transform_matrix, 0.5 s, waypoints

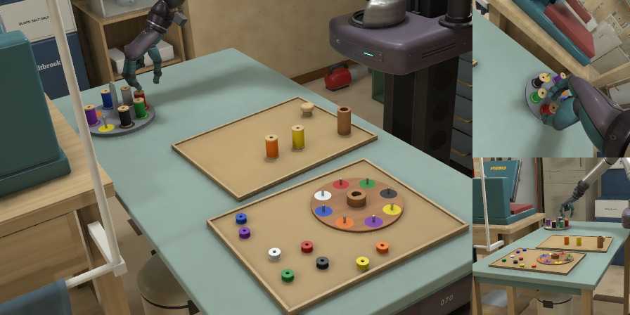R 589 -288 878, 0 0 -100, 100 0 0, 36, tips 15 21 124, 24 72 125, 7 73 125, -10 41 62, -21 40 56. Base. Camera 1058 1156 1501, -38 -77 -51, -87 49 -10
matrix: -0.002 1.000 0.000 0.589 1.000 0.002 -0.002 -0.288 -0.002 0.000 -1.000 0.878; gripper: 0.036; thumb: 0.015 0.021 0.124; index: 0.024 0.072 0.125; middle: 0.007 0.073 0.125; ring: -0.010 0.041 0.062; little: -0.021 0.040 0.056
base: 0.000 0.000 0.000

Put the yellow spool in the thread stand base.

matrix: -0.612 0.791 0.000 0.506 0.791 0.612 -0.001 -0.122 -0.001 -0.001 -1.000 0.884; index: 0.024 0.073 0.125; middle: 0.007 0.072 0.125; ring: -0.010 0.041 0.066; little: -0.022 0.040 0.059
